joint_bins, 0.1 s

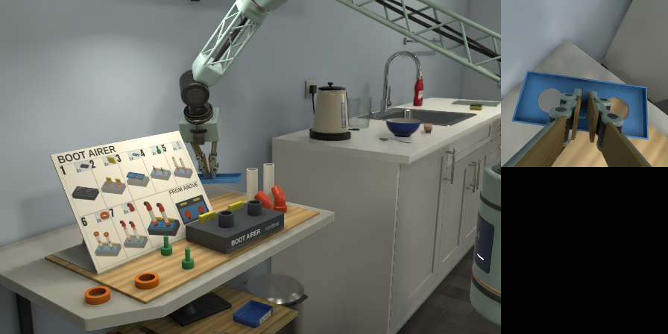R joints 16 58 81 -45 41 -76, 913 -420 92, 1 -49 -87, -100 -7 3, 10. Torso joints 179. Base. Camera 486 1211 518, 17 -96 -24, -99 -17 0

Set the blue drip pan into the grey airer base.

128 120 136 127 125 124 10 128 128 128 128
